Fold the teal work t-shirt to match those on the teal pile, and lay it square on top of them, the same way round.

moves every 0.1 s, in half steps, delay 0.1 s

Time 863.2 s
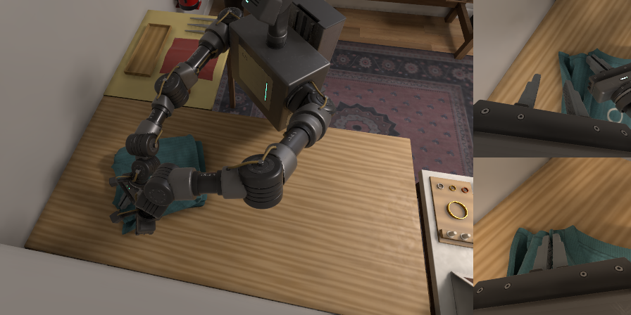C563 R383742322441569458436493577005e433690415 L411715299451587492483500599040e507647308

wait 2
R499500502
R501494503502500501500
R502488505
R503482508
R504478511
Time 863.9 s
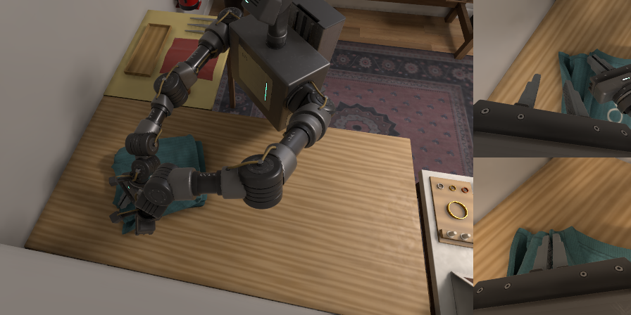C563 R383741323441569458436492577004e432689415 L411715299451587492483500599040e507647308

R504476513
R507474517
R507472521
R509470527
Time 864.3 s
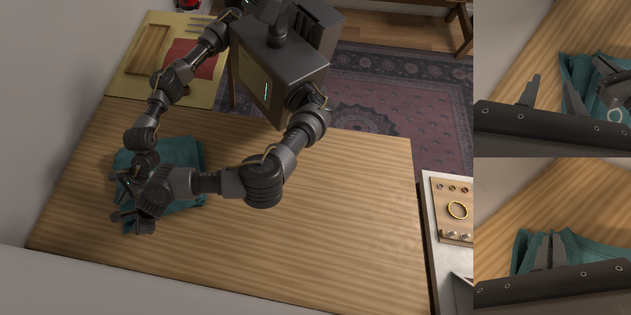C563 R384736325441569458436492577004e428687418 L411715299451587492483500599040e507647308

R510472530
R511476532501500498500
R513480533
R513482536501500498500
